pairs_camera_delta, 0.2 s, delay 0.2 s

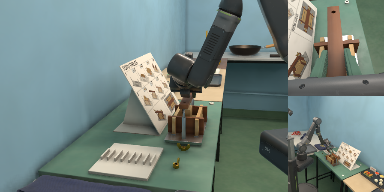R 172 -7 1117, 24 37 90, 96 5 -27, 29. Base. Camera 438, -3 -96 -26

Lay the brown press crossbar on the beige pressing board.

position x=+0 y=+10 z=+3 grip=-28
